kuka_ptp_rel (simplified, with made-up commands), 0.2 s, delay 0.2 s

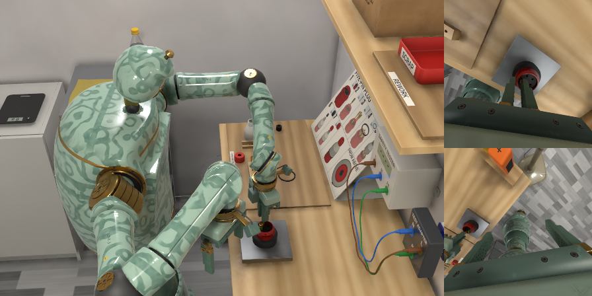R joints 135 77 -97 128 -117 137 -147, 332 -334 312, 0 0 -100, -50 -87 0, 110. L joints 104 8 -107 97 119 -87 138, 428 -18 99, 0 -2 -100, 44 -90 2, 13. Torso joints 305. Base. Camera 386 -1090 1216, -6 78 -63, 100 6 -2

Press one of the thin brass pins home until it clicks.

R: PTP_REL {A1 -0.19, A2 -0.17, A3 -0.06, A4 -0.16, A5 0.01, A6 -0.21, A7 0.09}
L: PTP_REL {A1 0.56, A2 4.75, A3 0.98, A4 4.19, A5 0.18, A6 -1.28, A7 -5.76}
L: GRIP(13.9)
